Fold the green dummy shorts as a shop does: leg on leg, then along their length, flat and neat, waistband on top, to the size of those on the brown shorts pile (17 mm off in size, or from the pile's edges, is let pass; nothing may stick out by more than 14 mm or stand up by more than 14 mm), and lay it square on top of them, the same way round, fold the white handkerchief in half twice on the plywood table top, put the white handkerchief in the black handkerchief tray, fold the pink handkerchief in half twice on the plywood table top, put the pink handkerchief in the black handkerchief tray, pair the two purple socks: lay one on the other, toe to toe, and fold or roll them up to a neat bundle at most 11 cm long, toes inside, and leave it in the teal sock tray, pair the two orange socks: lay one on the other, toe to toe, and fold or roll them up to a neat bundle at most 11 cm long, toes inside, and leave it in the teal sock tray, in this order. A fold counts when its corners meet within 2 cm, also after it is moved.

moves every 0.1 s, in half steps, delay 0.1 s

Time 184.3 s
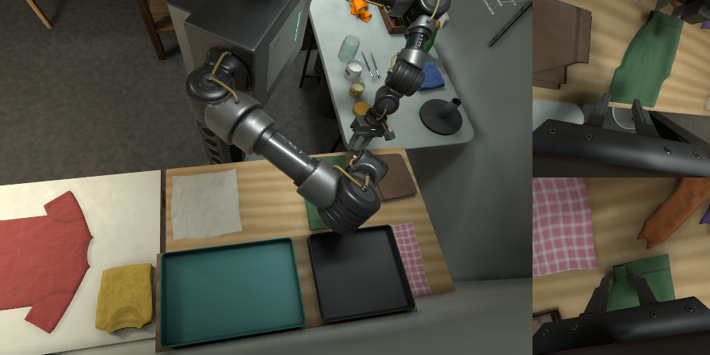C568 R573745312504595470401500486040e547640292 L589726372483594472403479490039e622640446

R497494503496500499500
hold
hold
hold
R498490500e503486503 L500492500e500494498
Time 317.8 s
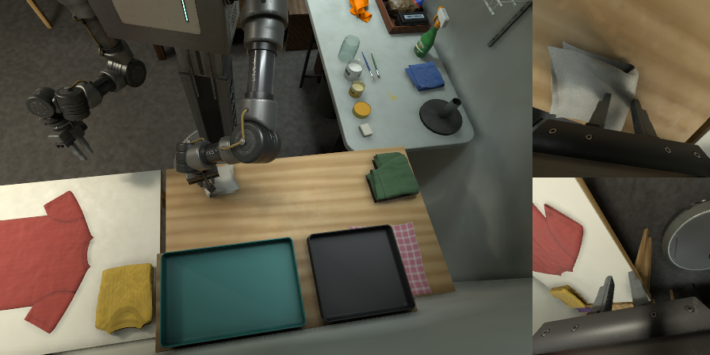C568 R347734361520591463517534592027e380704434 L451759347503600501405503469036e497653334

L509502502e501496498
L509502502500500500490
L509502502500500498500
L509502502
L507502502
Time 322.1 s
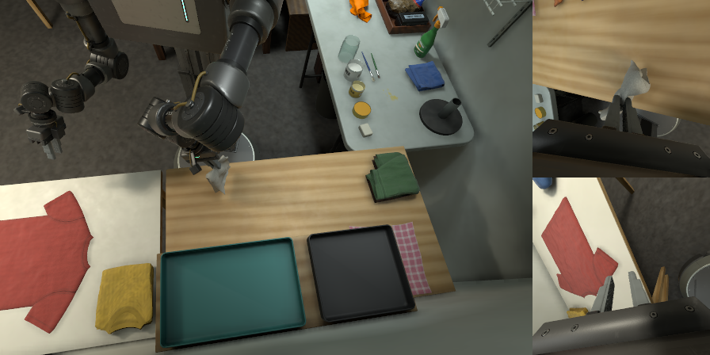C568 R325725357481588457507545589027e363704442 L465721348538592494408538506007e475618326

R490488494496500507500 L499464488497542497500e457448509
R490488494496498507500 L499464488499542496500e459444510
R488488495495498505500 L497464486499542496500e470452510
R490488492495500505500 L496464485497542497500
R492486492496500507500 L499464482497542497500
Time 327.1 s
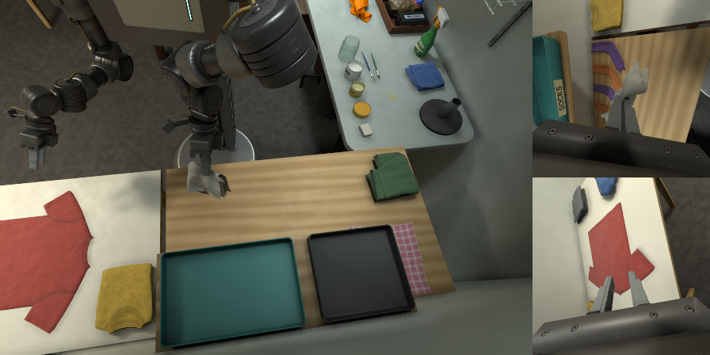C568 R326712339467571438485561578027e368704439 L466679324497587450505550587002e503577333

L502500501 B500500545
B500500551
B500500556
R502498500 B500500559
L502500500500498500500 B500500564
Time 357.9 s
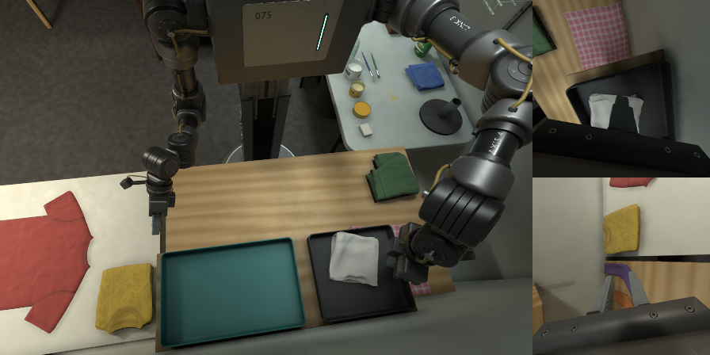C568 R425712291482571432468561573027e441704396 L579670265503600491469493405000e604586324

L501506489503468505500e482506492
L502504491503472505500
L502504493503480503500
L503502497
L502500500500496500500
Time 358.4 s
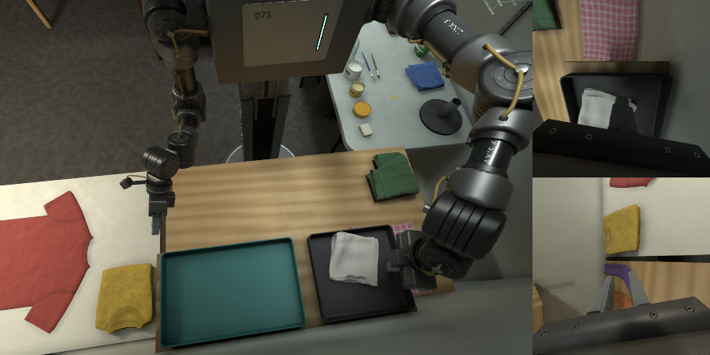C568 R425712291482571432468561573027e441704396 L579671263501600495492495400000e600588323

hold
hold
hold
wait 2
L502500500
hold
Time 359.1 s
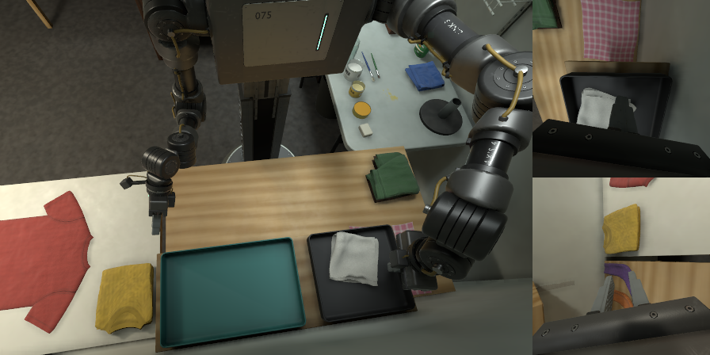C568 R425712291482571432468561573027e441704396 L580671263501600495493495400000e600588323

hold
L500500500
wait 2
L483508515502506501500
L470518528504512501500
L469526531506514500500
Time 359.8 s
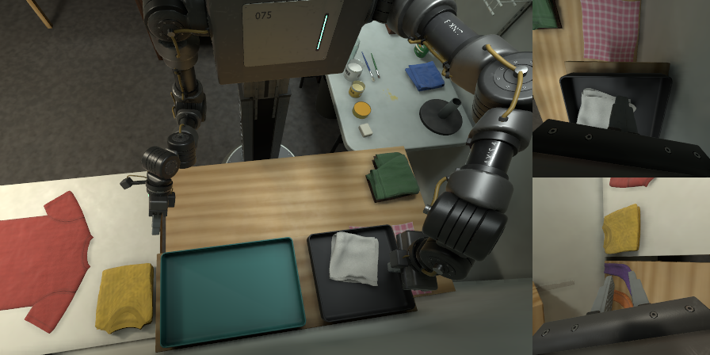C568 R425712291482571432468561573027e441704396 L579671263501600495492495400000e600588323

L477530522506514500500
L488534511
L497536503
L500532500
L500526502
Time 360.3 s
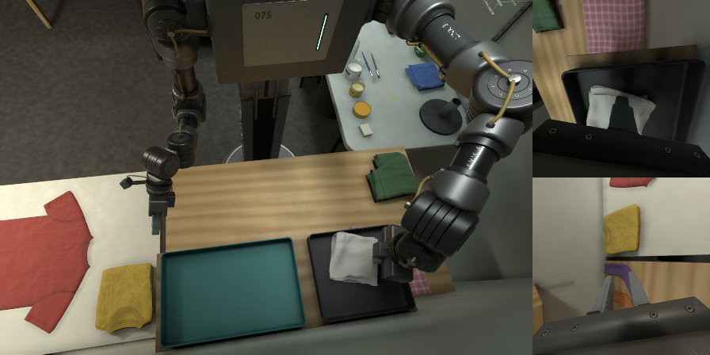C568 R425712291482571432468561573027e441704396 L574679268500600499483499401000e600592322

hold
L500502500
L500486500
L499470496
L496466476
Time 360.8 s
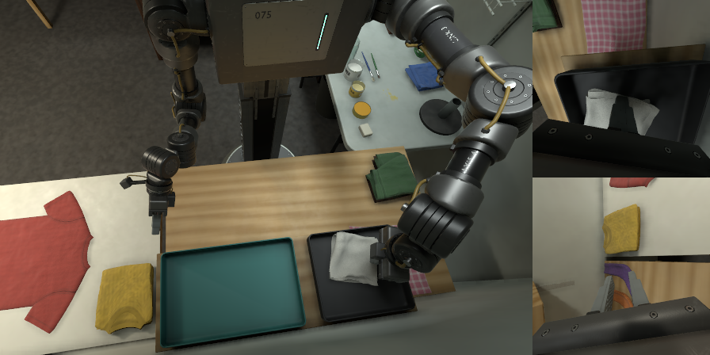C568 R425712291482571432468561573027e441704396 L574682268500600499483499401000e600594321

L492478461
L492504467
L494526485
L500532498
L504524501
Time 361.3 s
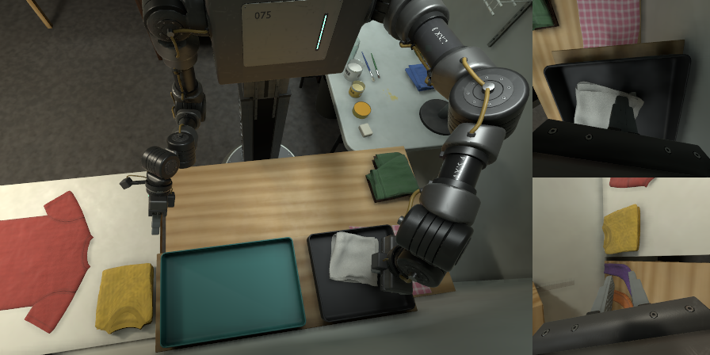C568 R424712291482571432468561573027e441704396 L572679262500600499483499401000e592594320

L504514501
L500502502
L498486500
L499470496
L498468478
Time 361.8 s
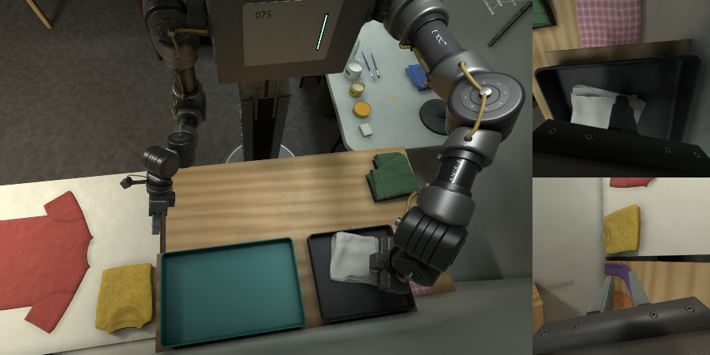C568 R425712291482571432468561573027e441704396 L573682263500600499483499401000e592596320

L494480462
L492504467
L492524486
L500532498
L504524501
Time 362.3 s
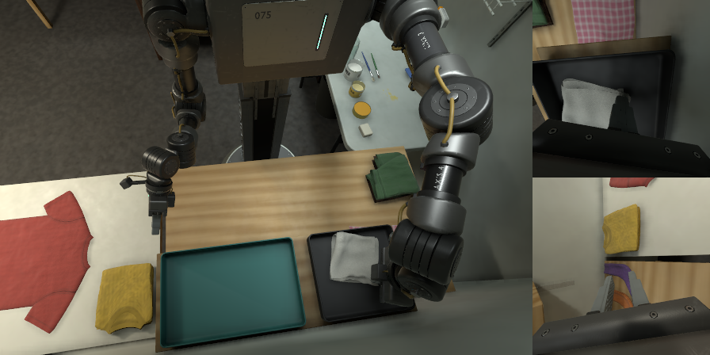C568 R424712291482571432468561573027e441704396 L571679257500600499483499401000e582598318

L504514501
L502500500
L500486500
L500468500
L511454510496494499500
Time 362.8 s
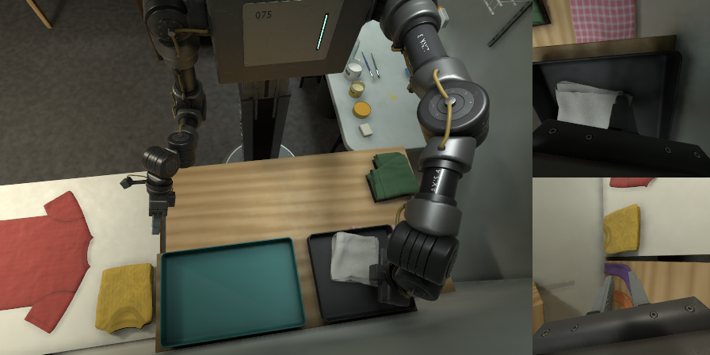C568 R425712291482571432468561573027e441704396 L572681257500600499483499401000e582599318

L523448525489490499500
L542440543485486500500e622434535
L551440555485486500500e622428547
L538460542e577450536
Le527480516
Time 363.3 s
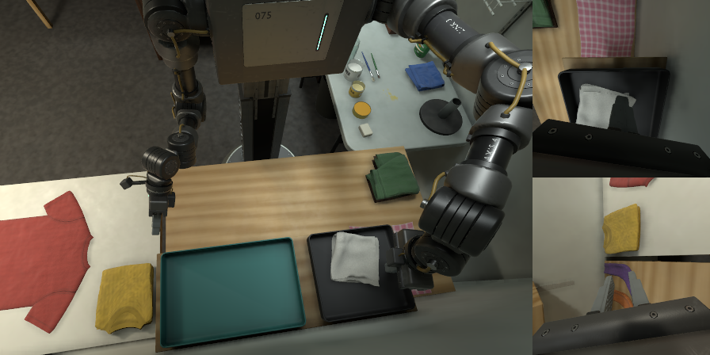C568 R425712291482571432468561573027e441704396 L579668264502600490492491401000e603585324

hold
L495502495
hold
hold
hold
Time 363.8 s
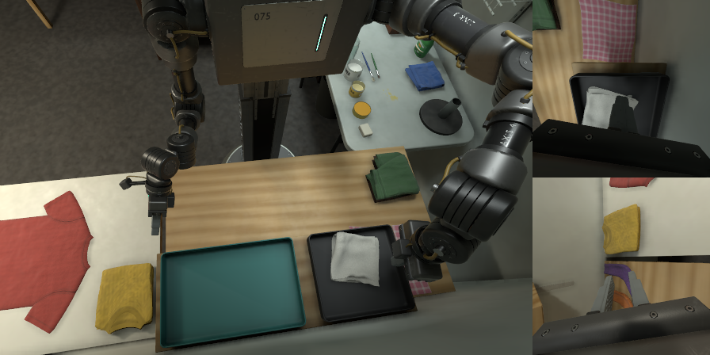C568 R424712291482571432468561573027e441704396 L580667265502599490493490401000e607583326

L503500505
L503500503
hold
hold
hold
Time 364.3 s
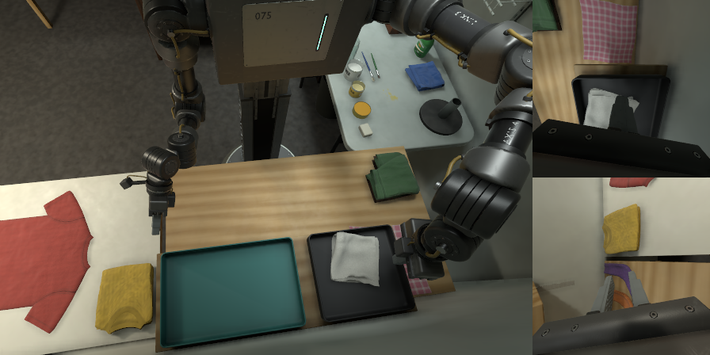C568 R425712291482571432468561573027e441704396 L581666266501599490493490401000e608582327

L499508494504506499513
L494516485508510500527
L491524482512514499500
L492530484512514497527
L495532489512514497500
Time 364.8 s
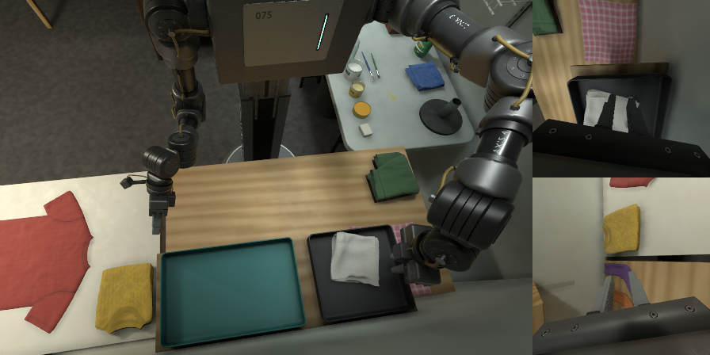C568 R425712291482571432468561573027e441704396 L580669264501600495487495401027e601585324

L499536494510512498500
L500538498506508499500
L500542500
L502534500
L500526500500500500500
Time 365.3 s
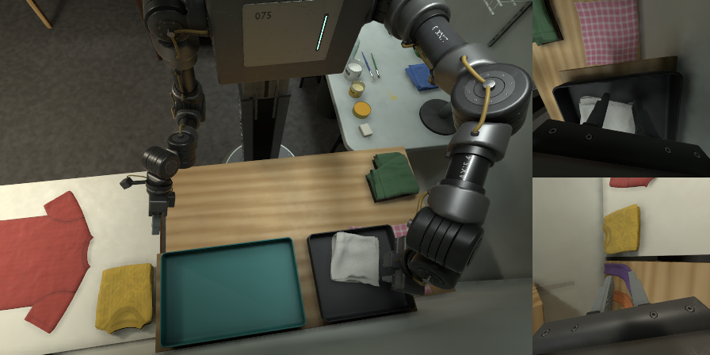C568 R425712291482571432468561573027e441704396 L580678263503600501478502402040e592592320

L500516500
L500510500
hold
L500502502
hold
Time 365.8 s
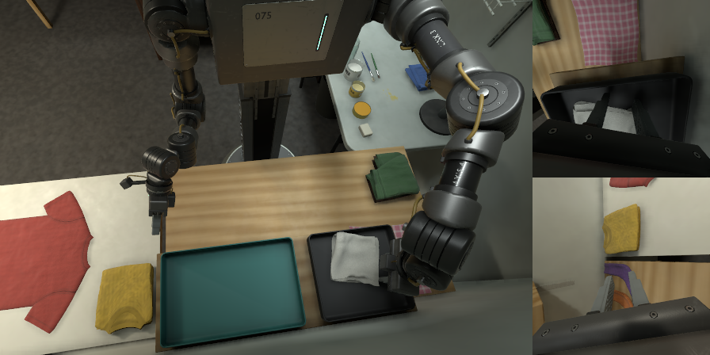C568 R425712291482571432468561573027e441704396 L580683262503600501478502402040e592595320

hold
hold
L500498500
L500496500
L498496499
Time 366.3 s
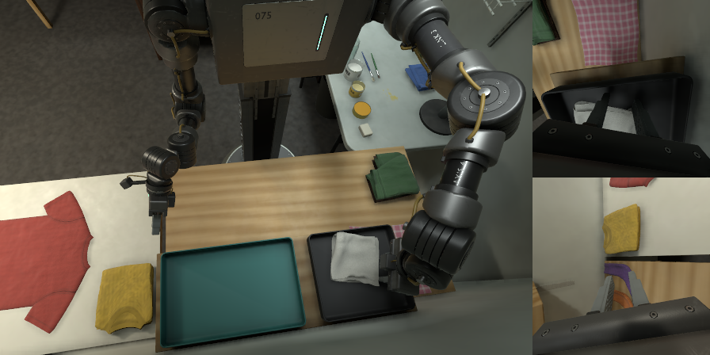C568 R425712291482571432468561573027e441704396 L580682263503600501478502402040e593595320

L496498499
L496498499
L498500499
L500502500
L500506500
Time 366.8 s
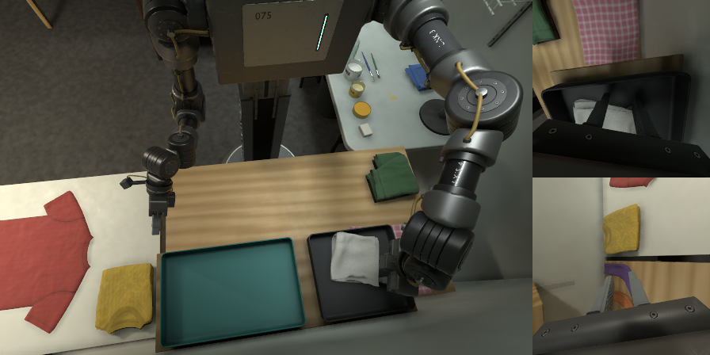C568 R425712291482571432468561573027e441704396 L579682262503600501478502402040e592595320

hold
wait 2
L500502500
hold
L499502496
L498502492
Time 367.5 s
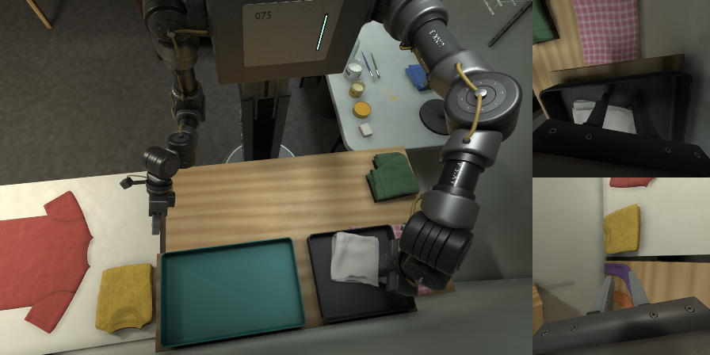C568 R425712291482571432468561573027e441704396 L579683262503600501478502402040e592595320

L499502488
L498502486
L498502486
L497502488
L500502492
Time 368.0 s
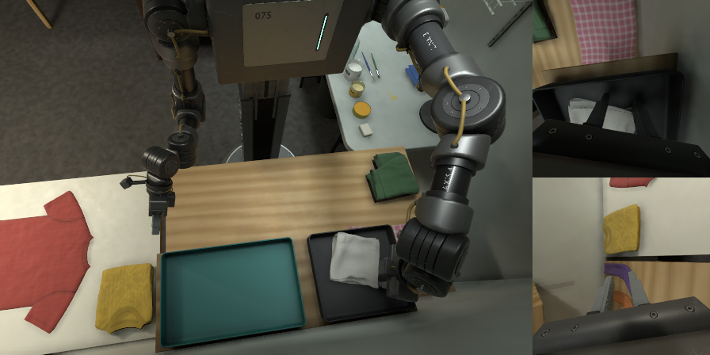C568 R425712291482571432468561573027e441704396 L578683259503600501479502402040e587597319

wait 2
L500502500
hold
L500498500
L502490500
L504476501
L509458504
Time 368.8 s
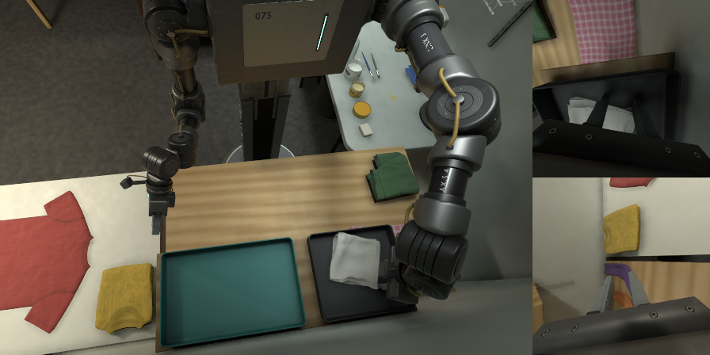C568 R425712291482571432468561573027e441704396 L578682259503600501478502402040e585597318

L513448509498498500517
L514448513492492502500
L515454519488488503535
L515458527485486504500
L513466526488488503500
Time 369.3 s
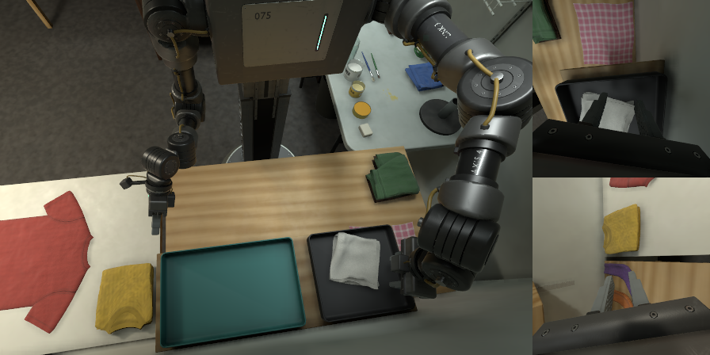C568 R425712291482571432468561573027e441704396 L581671261502600497483497402055e596588322

L506480515494494501500
hold
hold
hold
L500502500
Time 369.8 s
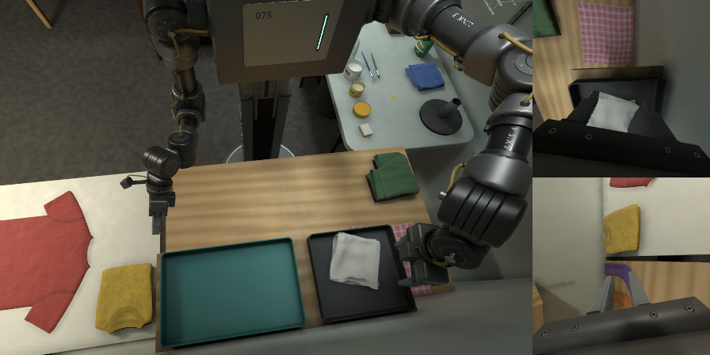C568 R425712291482571432468561573027e441704396 L583666264501600492488492401075e605584325

hold
L500500500
L498500499
hold
hold
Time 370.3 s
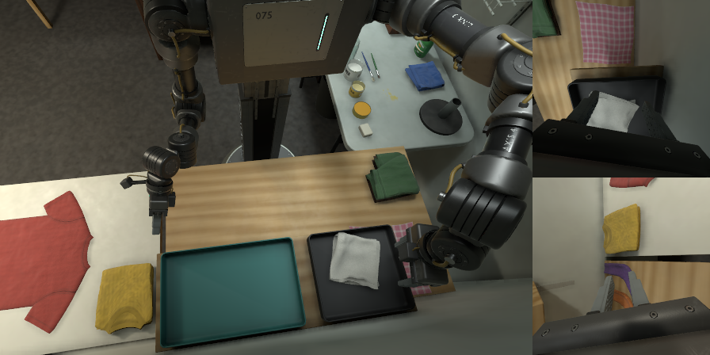C568 R425712291482571432468561573027e441704396 L583666264501600492488492401075e605584325

hold
hold
L481508488502504500484
L459518476506508500469
L451526469508510500500
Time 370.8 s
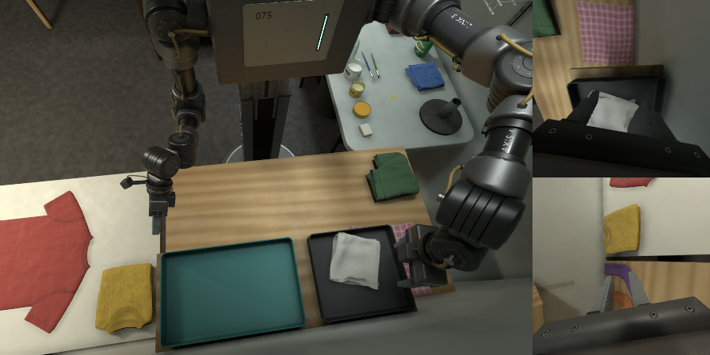C568 R425712291482571432468561573027e441704396 L582667263501600492487492401075e603584324

L458530474508510500463
L471532483508510500500
L485534491506508500500
L495538495
L500542498502502501500
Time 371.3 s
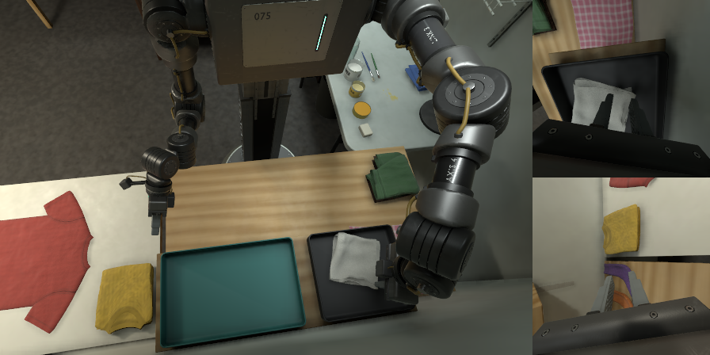C568 R424712291482571432468561573027e441704396 L572674258500600499479500402028e584593319

L500540500
L500530500500500500500
L500516500
hold
hold
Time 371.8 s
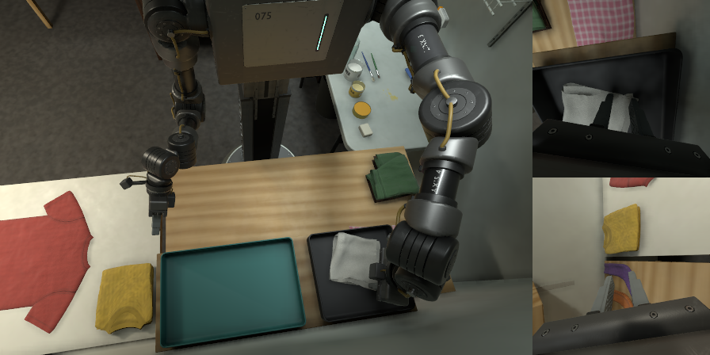C568 R425712291482571432468561573027e441704396 L572682258500600500478500402028e583599318

L500502500
L500486500
L500466502500500500515
L505454505496496499500
L512454507494492500531
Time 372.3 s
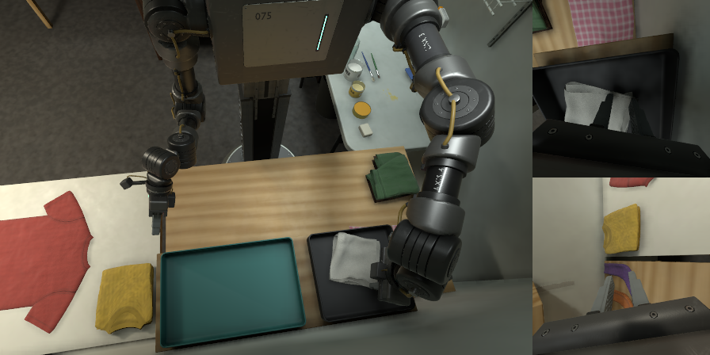C568 R425712291482571432468561573027e441704396 L572680258500600500478500402028e583597318

L522458515492490500500
L534462520492492500523
L544464526492492500500
L546468527494492500500
L530480521496494499500
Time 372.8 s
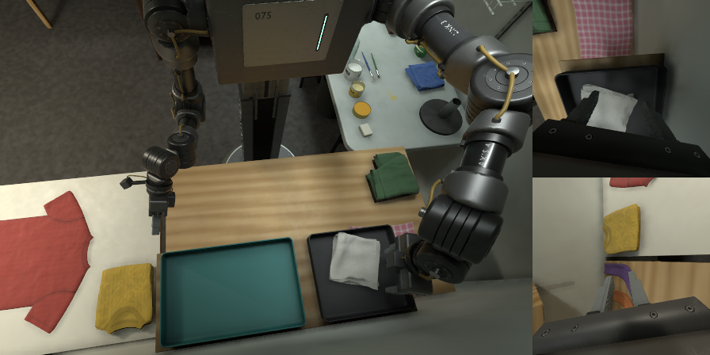C568 R425712291482571432468561573027e441704396 L578669261501600493485494401075e599587323

L511492510
hold
hold
hold
hold
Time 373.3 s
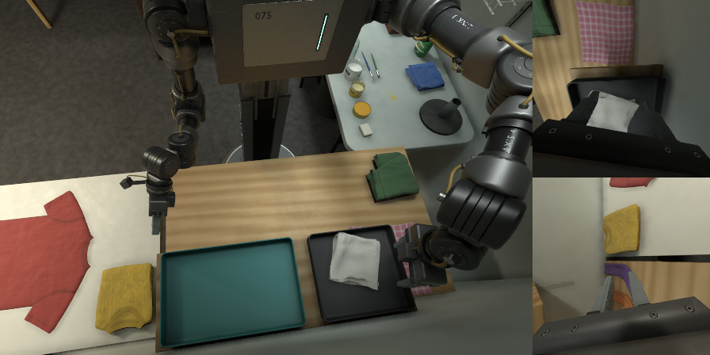C568 R425712291482571432468561573027e441704396 L582667264501600491488492401075e605585325

L521498517501506498503e517486510
L543496532502514493507
L568494549501524489500
L581494560502530485512
L584496563504532484500
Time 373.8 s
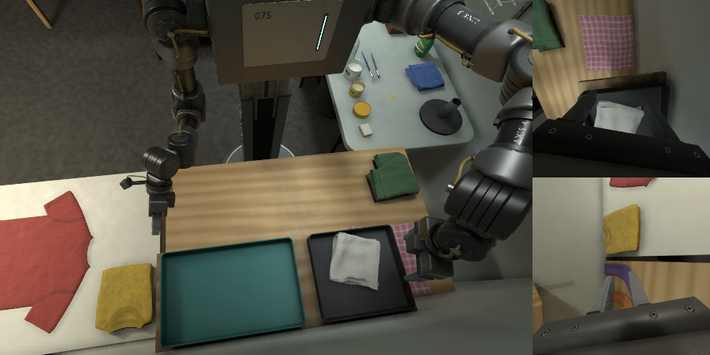C568 R425712291482571432468561573027e441704396 L590666269505600492478493403082e612582328

L576498563504534484503
L563500554503534487500
L554504550501536487500
L547516546500538492500
L544528544499538494504e554502542
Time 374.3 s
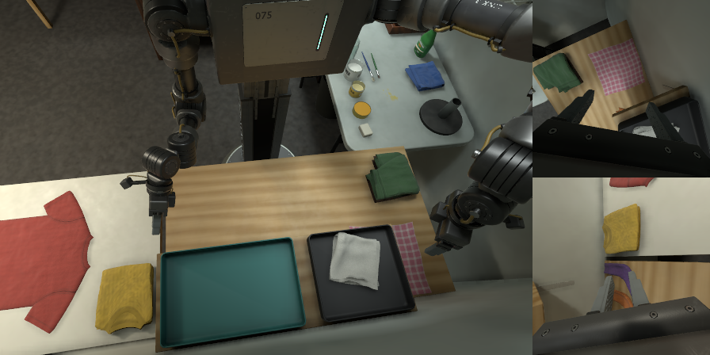C568 R425712291482571432468561573027e441704396 L608666283515598491450499413091e628577339

L542542543497536497500e554512540
L539550539497536497500e553522538
L532560535497538497500e552538534
L525564533497538497505e552554532
L517570527498538499500e546564527
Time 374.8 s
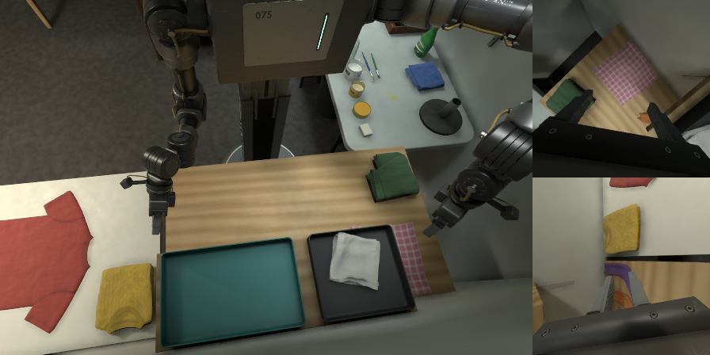C568 R425712291482571432468561573027e442703397 L618676294514598483425500434095e641582348

L511570520498536499500e539570523
L506576515498532499500
L501582512498528499500
L498590509498524499500
L496598507498524500500
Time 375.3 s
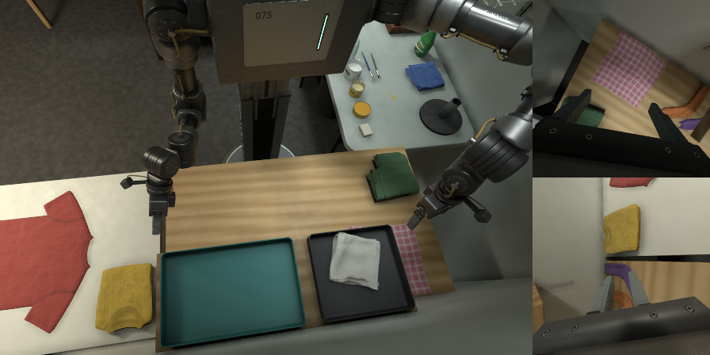C568 R425712291482571432468561573027e441704396 L621695299510597478409500460100e650598353

L498608507498524500500
L498614507498524500500e500584502
L497616505498524500500e497586503
L497616503498524500500
L499614502498520500500
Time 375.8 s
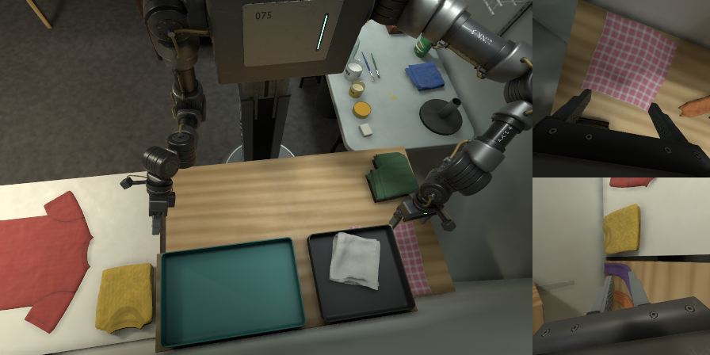C568 R425712291482571432468561573027e441704396 L620723300505597476402500480100e650617353

L499610502498516500500
L498608500498510500500
L498602499
L500584498e473570501
L500562498
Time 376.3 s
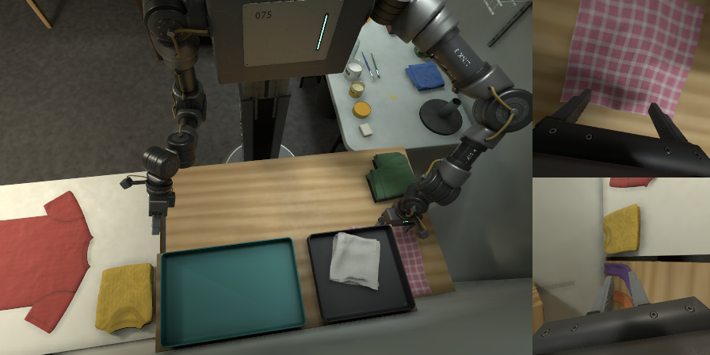C568 R425712291482571432468561573027e442703397 L620750301502597475400500492100e644636351

L498532500
hold
hold
hold
L492504502500496500500
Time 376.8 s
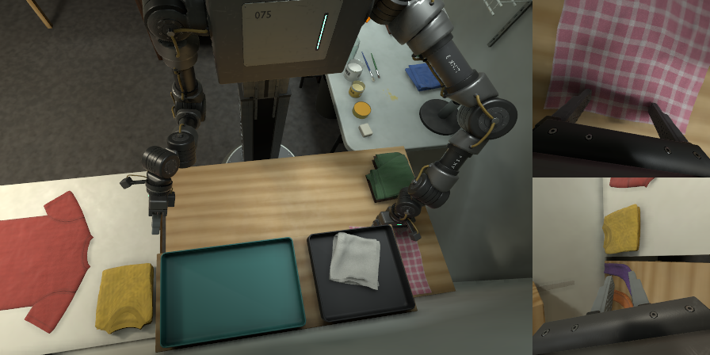C568 R425712291482571432468561573027e441704396 L620758301502597474400500491100e641643352

L483504504500490500500
L469504506502482500500
L459504509502478500500
L453504508500476500500
L454504508500476500500
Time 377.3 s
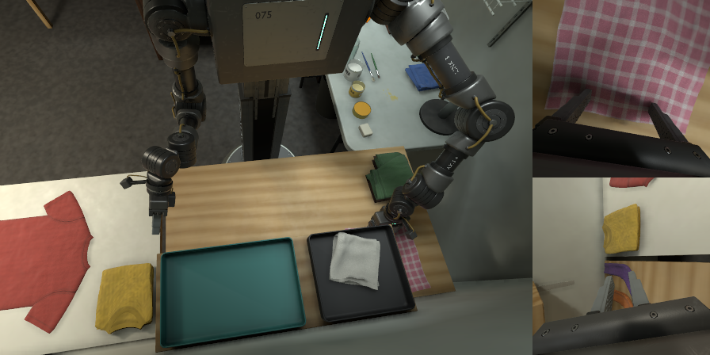C568 R425712291482571432468561573027e441704396 L615758302505597474402500481100e640644350

L454504508500476500500
L452504504502474500500
L452504504502474500500
L451504500500474500500
L453504502500476500500
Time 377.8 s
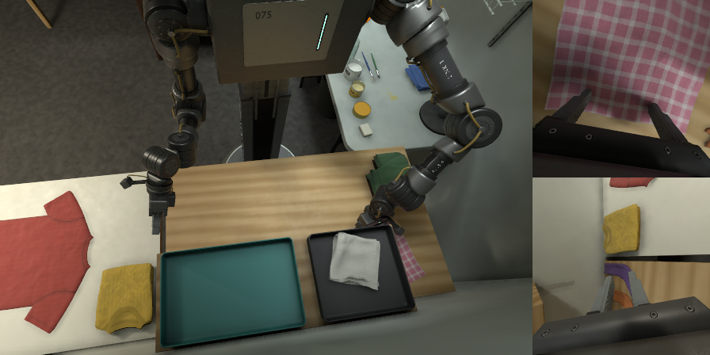C568 R425712291482571432468561573027e441704396 L604758303510597476408500461100e634648347

L453504504502476500500
L459506510502484501500
L463506518502492501500
L466506527502496501500
L466506538502498501500
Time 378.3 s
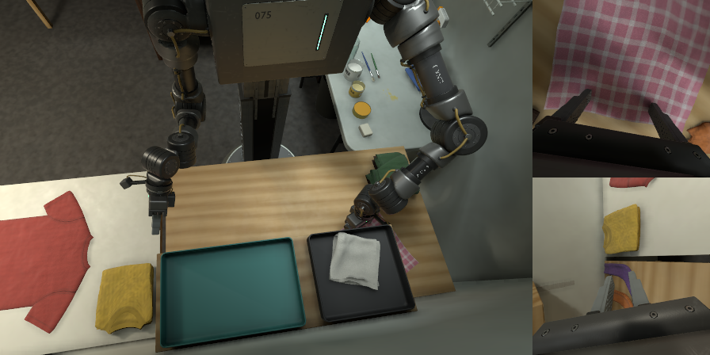C568 R425712291482571432468561573027e441704396 L593758305514597478415500447100e627652344

L469506549504500501500
L471506555505500503500e499508504
L478506549
L485506539
L492506525
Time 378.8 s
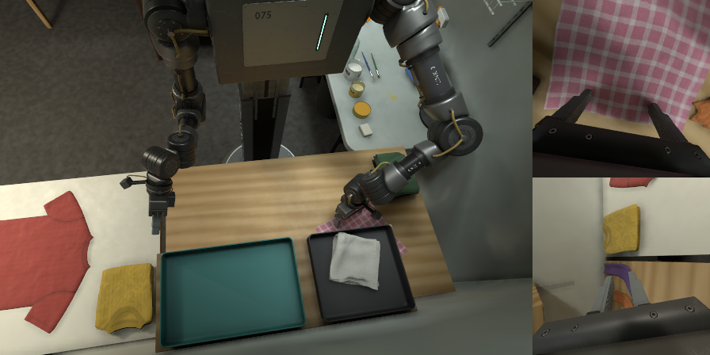C568 R425712291482571432468561573027e441704396 L586758315513597480416500446100e627654345

hold
hold
hold
L496506516502500501500
L487506528505500503500
L477506545505500503500
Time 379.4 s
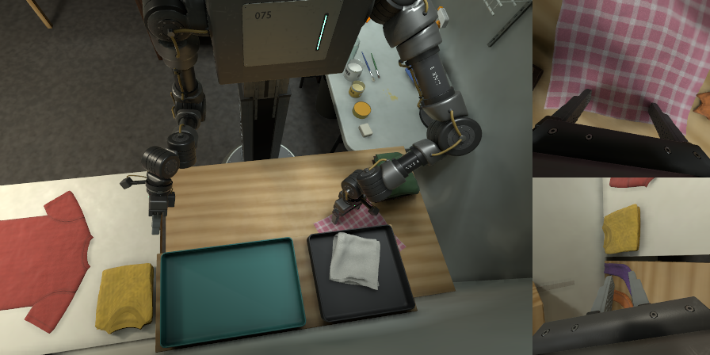C568 R425712291482571432468561573027e441704396 L585758319512597481416500446100e627655346

L469506556507500504500
L465506563507500504500
L465506563507500504500
L463506565507500504500
L463506565507498504500
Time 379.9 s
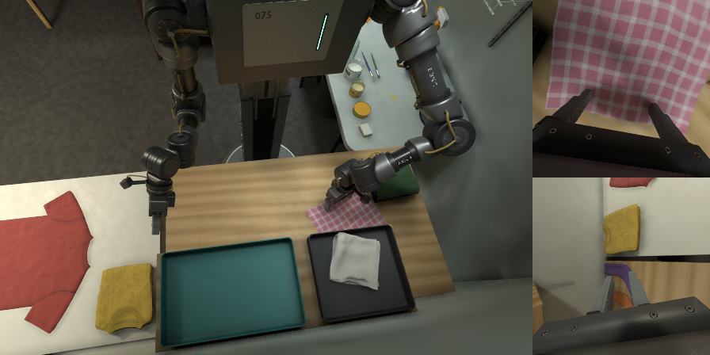C568 R425712291482571432468561573027e441704396 L578758331509598485416500446100e626658348

L462506568507498504500e483522504
L461506572507500504500e481522505
L463506572507500504500e479524505
L461506566507498504500
L461506549507496504500
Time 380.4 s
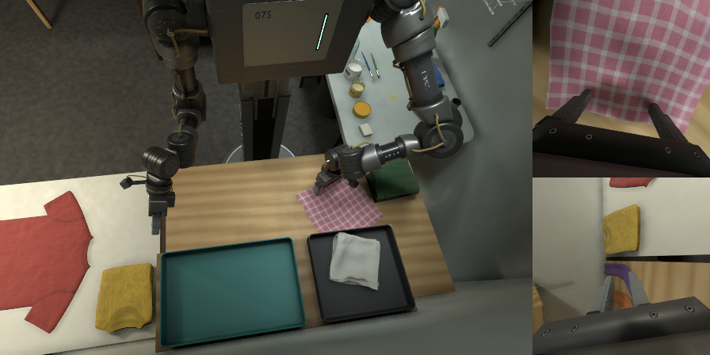C568 R425712291482571432469561573027e442703397 L568758348506599491416500446100e622664349

L462506530505490505500
L461506516505484503500
L459506509503476503500
L455506501502472501500
L454504499502470501500
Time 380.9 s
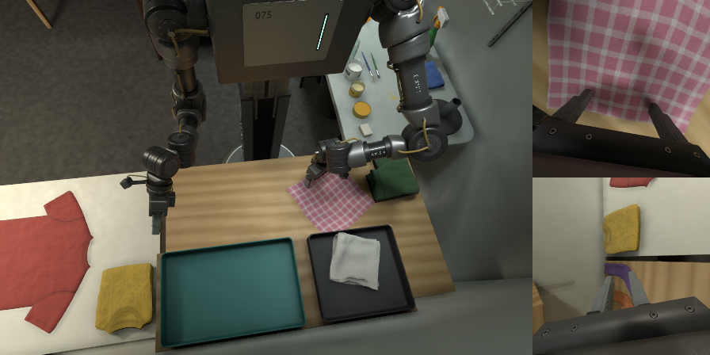C568 R425712291482571432468561573027e441704396 L559759355504600495422500437100e614668348

L454506497502470501500e454508483
L455506495502470501500e454496475
L457504493500472502500e455498478
L458504490500472502500e459504486
L460504488500470502500e459500484
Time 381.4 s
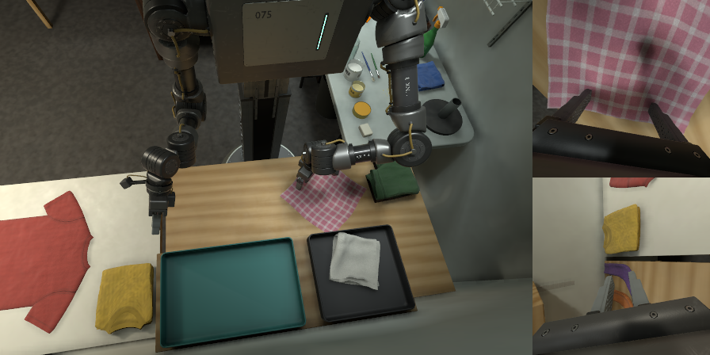C568 R425712291482571432468561573027e442703397 L548759355503600498440500420100e603670344

L461504483500470500500e458492480
L462504479500470500500e459494484
L461504477500470500500
L463504476500470502500
L463504476500472502500
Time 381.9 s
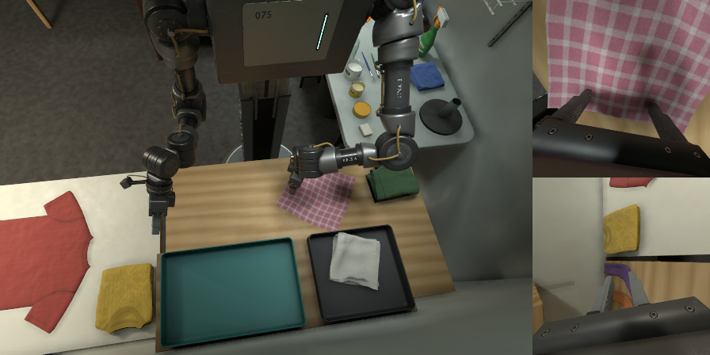C568 R425712291482571432468561573027e441704396 L538759351502600499462500408100e593669341

L463504476500472500500e462496489
L461504477500470500500e456488482
L463504476500470500500e461490485
L462504475500470502500e466498494
L462504475500472502500
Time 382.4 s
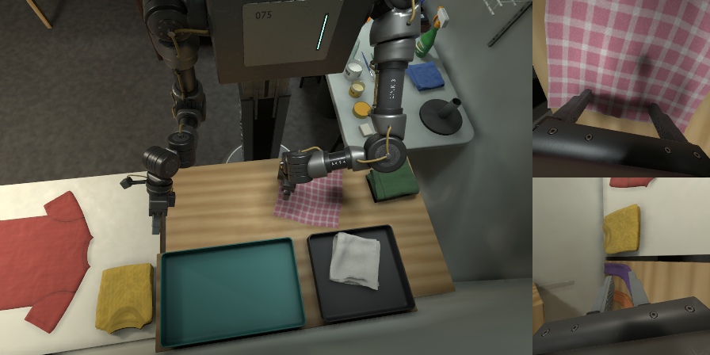C568 R425712291482571432468561573027e441704396 L529759346501600500486500401100e585668338

L464504474500472500500
L464504474500472500500
L464504474500472502500
L469504477500476502500
L479504483500482500500
